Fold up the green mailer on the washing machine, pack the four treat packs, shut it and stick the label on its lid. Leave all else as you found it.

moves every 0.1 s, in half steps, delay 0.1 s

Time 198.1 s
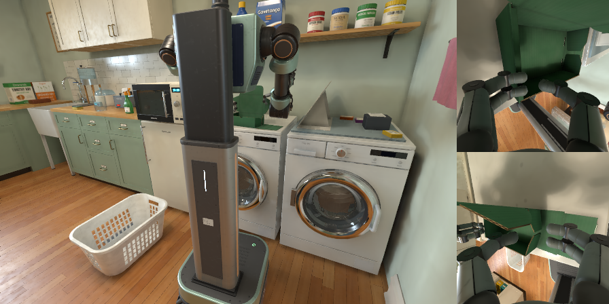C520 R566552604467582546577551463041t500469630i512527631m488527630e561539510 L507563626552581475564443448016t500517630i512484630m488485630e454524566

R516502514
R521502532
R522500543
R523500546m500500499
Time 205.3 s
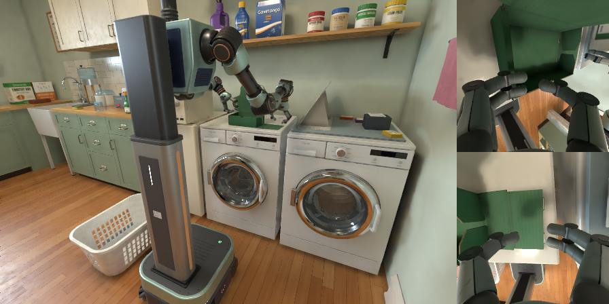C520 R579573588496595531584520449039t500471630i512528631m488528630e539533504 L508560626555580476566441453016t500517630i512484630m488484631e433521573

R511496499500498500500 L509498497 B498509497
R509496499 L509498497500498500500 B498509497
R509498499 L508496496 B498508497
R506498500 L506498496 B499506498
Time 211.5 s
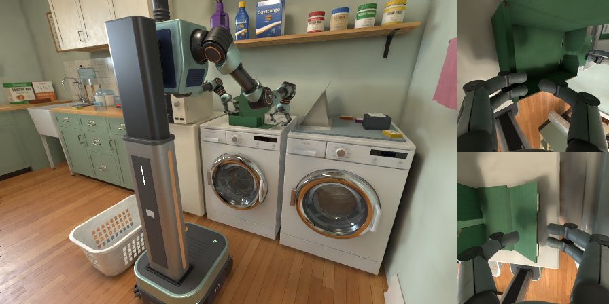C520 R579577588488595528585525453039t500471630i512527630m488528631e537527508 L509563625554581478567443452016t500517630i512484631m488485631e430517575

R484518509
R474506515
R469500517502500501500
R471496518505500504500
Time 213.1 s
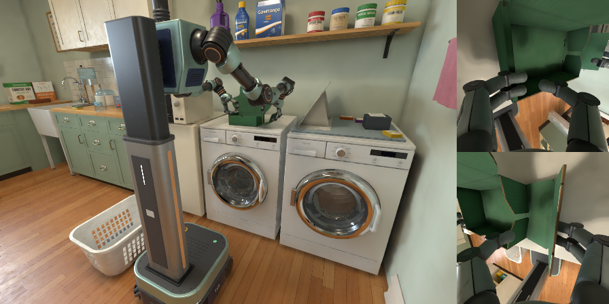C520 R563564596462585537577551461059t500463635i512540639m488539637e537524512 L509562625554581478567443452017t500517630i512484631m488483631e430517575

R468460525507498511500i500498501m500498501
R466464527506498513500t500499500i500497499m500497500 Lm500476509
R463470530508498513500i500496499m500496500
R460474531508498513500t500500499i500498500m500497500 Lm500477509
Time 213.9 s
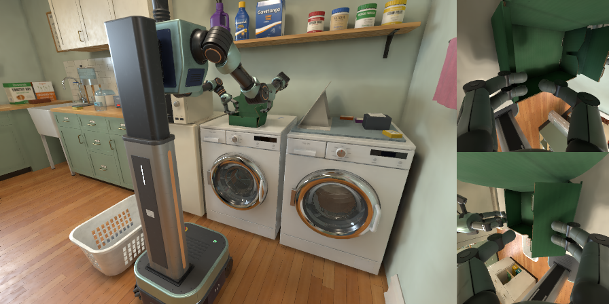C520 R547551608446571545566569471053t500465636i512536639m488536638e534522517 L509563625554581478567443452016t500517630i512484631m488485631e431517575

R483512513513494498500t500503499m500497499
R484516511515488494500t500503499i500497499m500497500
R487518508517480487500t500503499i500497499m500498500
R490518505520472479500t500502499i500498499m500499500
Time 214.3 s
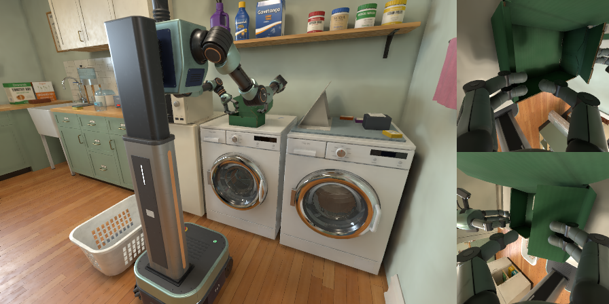C520 R543553610445568549570569483045t500469634i512533638m488531636e532524517 L509563625554581478567443452016t500517630i512484631m488485631e431517575

R496516501521462473500t500503498i500497498m500498499
R499516497521452467500t500500498i500499498m500501499
R503514497521448463500t500503498i500497498m500499499
R504514495521446463500t500505496i500492493m500496495
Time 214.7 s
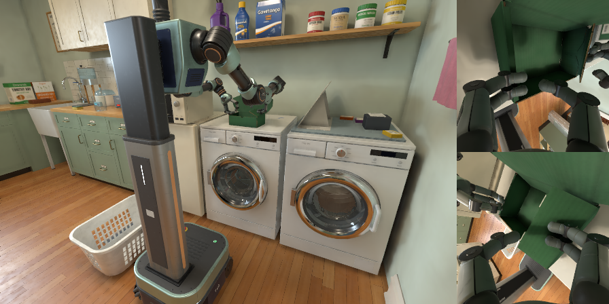C520 R542556610446572543584552517039t500472632i512530636m488526634e531524519 L509563625554581478567443452016t500517630i512484631m488485631e431517575

R504514495521446463500t500503497i500495494m500498496
R506512496521446463500t500501499i500504496m500499498 Lm500476508
R506512494521446461500i500499499
R506510496519450462500t500498500m500501501 Lm500475508
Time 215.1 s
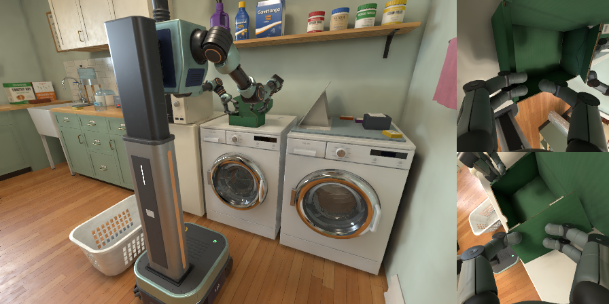C520 R543559608452581534579522557033t500475629i512527631m488523630e530522522 L509563625554581478567443452016t500517630i512484631m488485631e430517575

R505506497518472470500
R506500500518496478500i500499500m500501500
R508498501519508481500i500501500m500502500
R508498503516514484500t500499501i500502500m500503501
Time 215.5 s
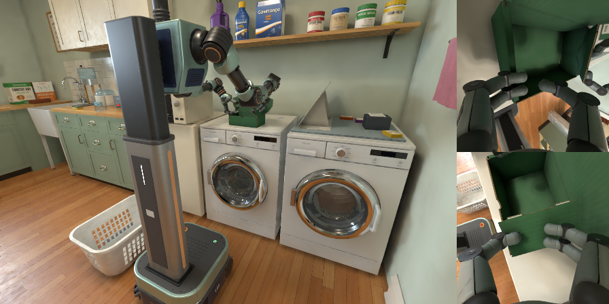C520 R545559607464585539571497571033t500474629i512524631m488524630e527526519 L509563625554581478567443452016t500517630i512484631m488485631e431517575

R511504499504532501500t500499501
R513508498491548520500t500498501i500502500m500503500
R514510496484556528500t500498501i500502500m500502500
R512510496482558530500t500497500
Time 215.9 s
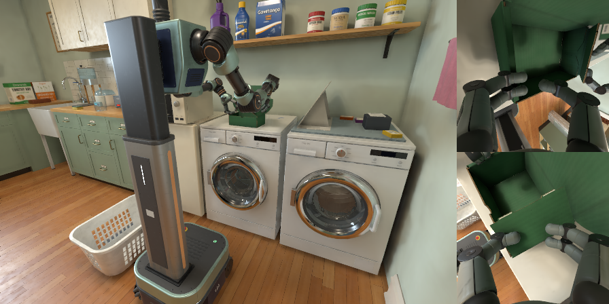C520 R548560607472584547587501549037t500472630i512526631m488527631e525532514 L509563625554581478567443452016t500517630i512484631m488485631e431517575

R510508495482558530500
R508510494480558529500
R504510493477556530500
R502510494477554532500
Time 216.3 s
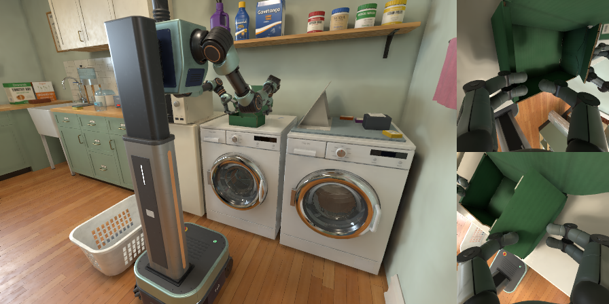C520 R550562605474585546596527506040t500470629i512527631m488527631e526532512 L509563625554581478567443452016t500517630i512484631m488485631e431517575

R502510494477554532500
R502508494478550528500t500500501
R501506498486530516500
R500502500496512507500
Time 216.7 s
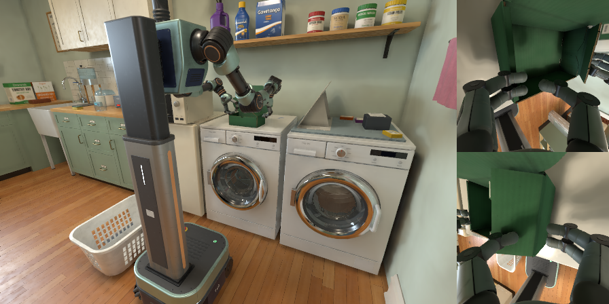C520 R550563603471586543583545466040t500470629i512527631m488527631e527532512 L509563625554581478567443452016t500517630i512484631m488485631e431517575

R499502502
Rt500501500
R496504505
R489512513499500497500t500502500
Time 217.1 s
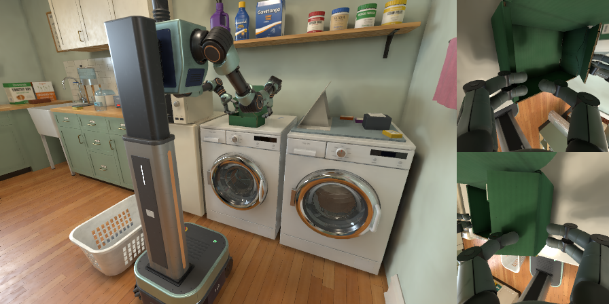C520 R550563603471585543581546463040t500470630i512527631m488527631e527532512 L509563625554581478567443452016t500517630i512484631m488485631e431517575

R482522522499500496500t500501500
R485528525501502490500t500501501i500499500m500499500
R496532524505502485500t500499501 Lm500475507
R505534523509504480500t500501500i500498499m500498499
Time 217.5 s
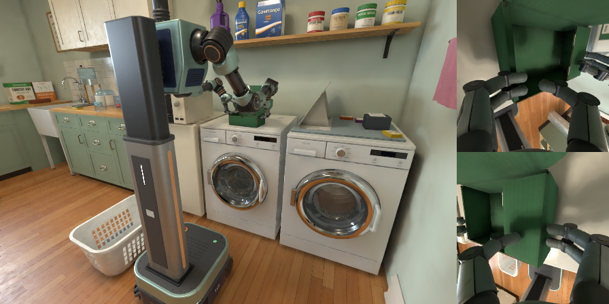C520 R548568607476586544583542463037t500473629i512527631m488527631e523532514 L509563625554581478567443452016t500517630i512484631m488485631e431517575

R511532523511508474500t500502499i500497499m500497499
R515530526509508472500t500503499
R516530527510508470500 Lm500475508
R515524524507510473500
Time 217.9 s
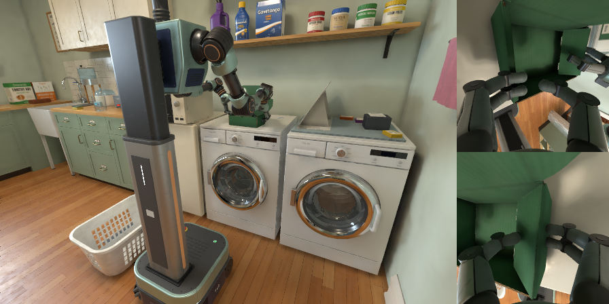C520 R551574612494586551588529462034t500474628i512525630m488525630e518536513 L509563625554581478567443452016t500517630i512484631m488484630e431517575

R513518517506510477500t500502500i500498500m500498500
R514516515505510478500t500503500
R513516513503510480500i500498500m500497500
R510512508499508483500t500504499i500497499m500497499
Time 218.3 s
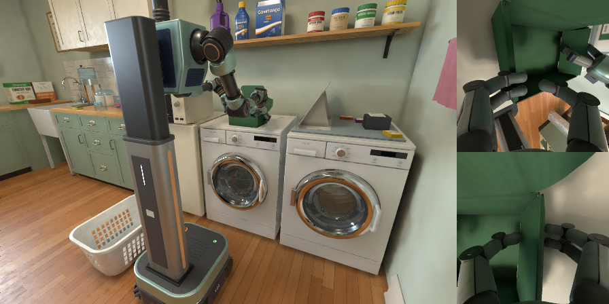C520 R554577615513583554589515456031t500475628i512524630m488524630e511538513 L509563625554581478567443452016t500517630i512484631m488484630e431517575

R507508504496508486500t500505499i500496499m500496499
R508504503493508489500t500505499i500496499m500496499
R510502501492508491500t500505499i500496500
Rt500506498i500496499m500496499 Lm500475509
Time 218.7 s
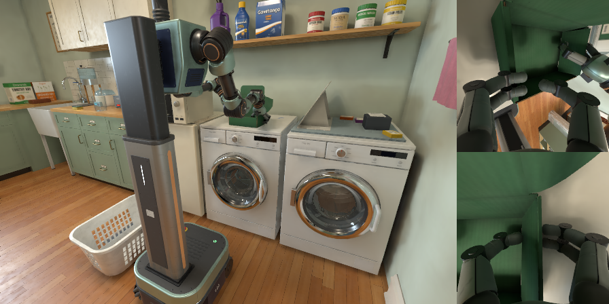C520 R555579616524583551587505451025t500477628i512520629m488520629e508538515 L509563625554581478566443452016t500517630i512484631m488484630e431517575

R506502500499502497500t500507497i500496499m500496499
Rt500508497i500496499m500496499
Rt500507498i500497500m500497500
Rt500505499i500499501m500499501 Lm500476509
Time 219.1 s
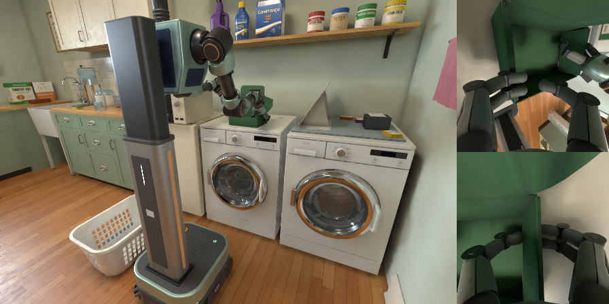C520 R556579616526583549586503449022t500479628i512518629m488518629e507538516 L509563625554581478566443452016t500517630i512484631m488484630e431517575

Rt500504499
R506502502t500505498i500498500m500498500
R508502501t500508496i500496498m500496498
R511504499t500510495i500494497m500494497
R511502499503500503500t500512494i500494497m500494497
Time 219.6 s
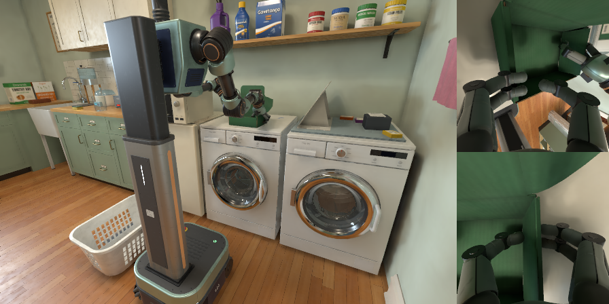C520 R556579616526583549586503449021t500479629i512517629m488517629e507537516 L509563625554581478566443452016t500517630i512484631m488484630e431517575

R508500501504500508500t500513494i500493498m500493498
R508500501507500511500t500513494i500493498
R506498500509500516500t500513493i500493498m500493498
R504498499509500516500t500514492i500493498m500492498
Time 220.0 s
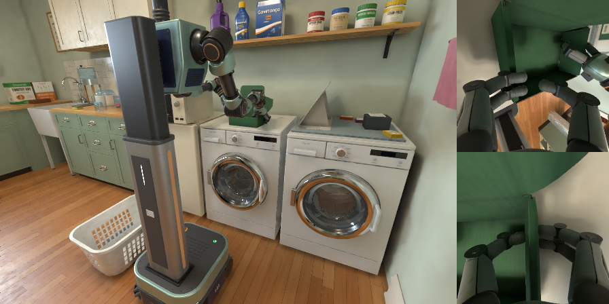C520 R557579616522582552586509450015t500482629i512514628m488514628e509538514 L509563625554581478566443452016t500517630i512484631m488485630e431517575

R504496501509500516500t500515491i500492497m500491497
R504496501511500516500
R504496501509500516500t500515490m500490497
R504496501507500511500i500493497
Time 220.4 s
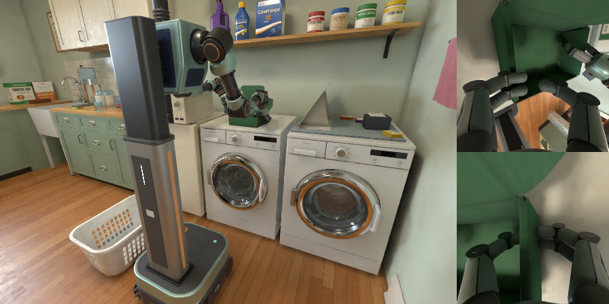C520 R557579615513581558584521451013t500483630i512512628m488515628e513538512 L509563625554581478567443452016t500517630i512484631m488485630e431517575

hold
hold
R501494503505502510500
R503492503509502516500
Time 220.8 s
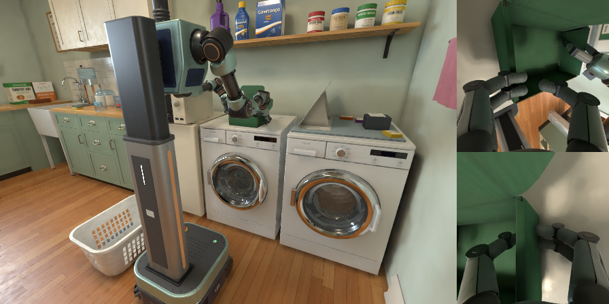C520 R557579615510580559584526452013t500483630i512512629m488515628e514538511 L509563625554581478567443452016t500517630i512484631m488485630e431517575

R503492503513500519500
R502492501513500519500t500516488i500495498
R502492501511502518500
R501492503509502516500 Lm500476510
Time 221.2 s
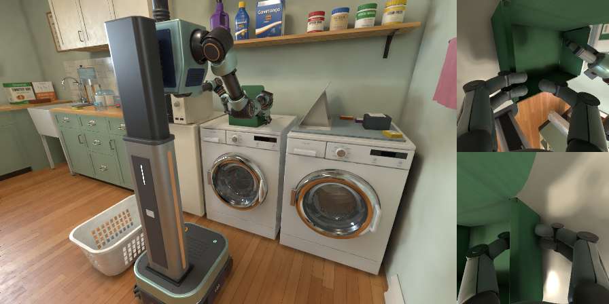C520 R557578615502576564580537454014t500482632i512511629m488516628e517538509 L509563625554581478567443452016t500517630i512484631m488485630e430517575

R503494503
Rt500517486m500488498
hold
Lm500476509
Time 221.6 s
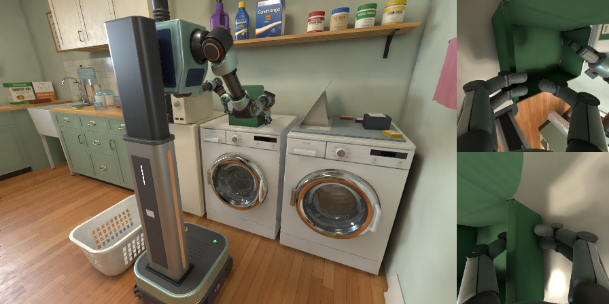C520 R557577615498575567578543455014t500482632i512510629m488516628e519538508 L509563626554581478567443452016t500517630i512484631m488485631e430517575

R501496503505502504500
R501496503511502499500t500518485i500497499m500489498
R501496503516500497500
R501496503516500495500
R501496503519502494500
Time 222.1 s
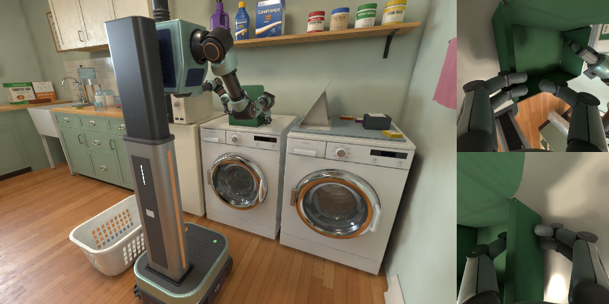C520 R557577616499571570579543457014t500482632i512510629m488516628e518540506 L509563626554581478567443452016t500517630i512484631m488485631e430517575

R501496503516502495500t500518484m500490500
R501496503516500497500
R501498503511500499500 Lm500476508
R500498500
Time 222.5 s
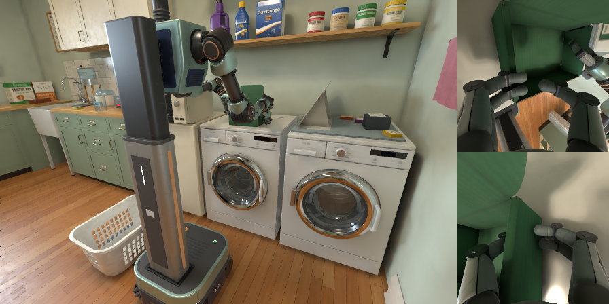C520 R557576616504564577582542461014t500482632i512510629m488516628e516542502 L509563626554581478567443452016t500517630i512484631m488485631e430517575

hold
hold
R500504500t500515488i500498500m500492500
R499506502502500501500t500505496i500499500m500497500
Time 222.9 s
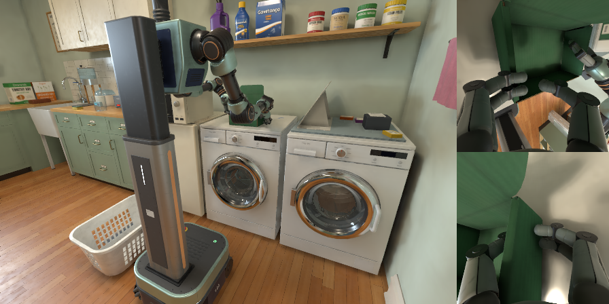C520 R557576616504563578582542462014t500482632i512510629m488516628e516543502 L509563626554581478567443452016t500517630i512484631m488485631e430517575

R499506502491502495500t500499500i500501500m500500501 Lm500475508
R497504501480506489500t500498500i500502500m500502500
R497504501474508483500t500497500i500503500m500503500
R499504502472506482500t500498499
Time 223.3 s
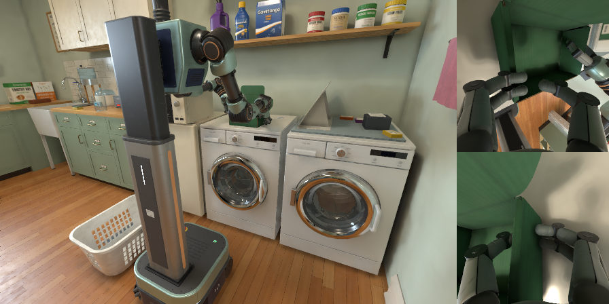C520 R557578616511570571583533455018t500479633i512512629m488517629e514542504 L510563626554581478566443452016t500517630i512484631m488485631e431517575

R500506500472506482500m500499500
R500506500470508482500m500497499
R499506502470508482500
R499504504472508482500m500498500
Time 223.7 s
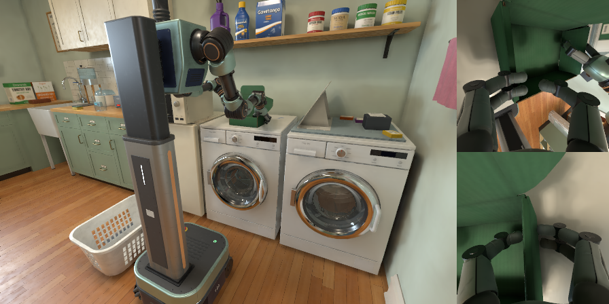C520 R557578616524580554584511446021t500477632i512514629m488517629e509539512 L510563626554581478566443452016t500517630i512484631m488485631e431517575

R499504502470508482500t500501500
R499504502472506482500
R499504502482504490500
Lm500475507
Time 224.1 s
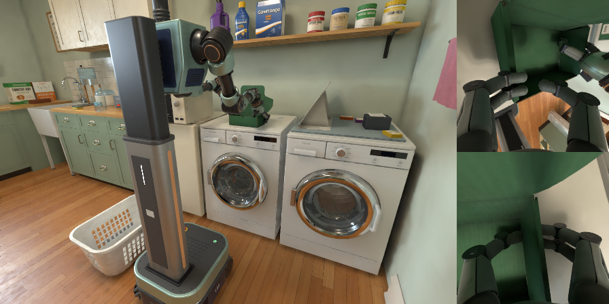C520 R557579616537585536581489442021t500477632i512514629m488516629e505534521 L510563626554581478566443452016t500517630i512484631m488485631e431517575

R500502500t500502500
Rt500504498i500501501m500498502
Rm500497502
Rt500503498
